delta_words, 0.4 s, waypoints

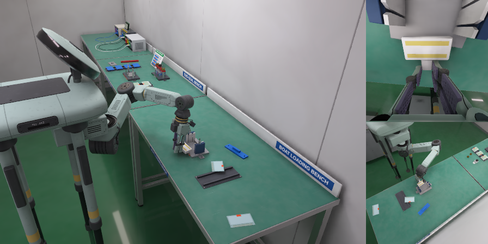R -22 832 1220, -15 98 -10, 54 0 -84, 23. Base. Camera 870, 1 49 87, 100 -1 0

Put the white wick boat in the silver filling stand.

R right 10 away 3 tipnear 1 cw 1 tipleft 1 close 14
